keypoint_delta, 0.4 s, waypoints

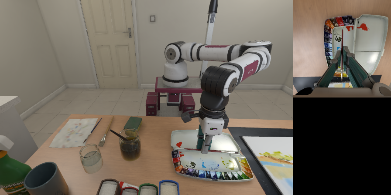R 181 399 350, 1 100 0, 13 -1 99, 5. Camera 1218, -2 49 87, 100 4 0

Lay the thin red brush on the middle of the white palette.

R498538501501499505500499495
